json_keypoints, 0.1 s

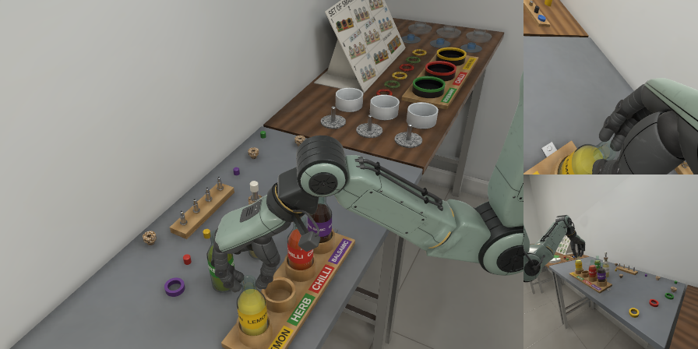R 408 306 161, 0 0 -100, 84 55 0, 23, tips 21 33 148, 30 75 150, 8 74 150, -14 52 68. Base. Camera -27 702 810, 56 -58 -59, -75 -66 -6
{"arm": {"points": [407.8, 306.4, 280.6, 390.4, 294.5, 160.5, 426.1, 318.1, 160.6], "thumb": [20.6, 32.9, 148.3], "index": [30.5, 75.4, 149.6], "middle": [8.2, 74.2, 150.1], "ring": [-13.6, 51.7, 67.7]}, "base": [0.0, 0.0, 0.000]}

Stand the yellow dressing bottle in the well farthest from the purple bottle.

{"arm": {"points": [413.2, 303.1, 305.5, 387.2, 285.6, 185.4, 440.1, 320.4, 185.6], "thumb": [19.5, 20.9, 148.3], "index": [30.5, 86.4, 149.6], "middle": [8.2, 87.2, 150.1], "ring": [-13.6, 50.7, 73.7]}, "base": [-0.1, 0.0, 0.000]}
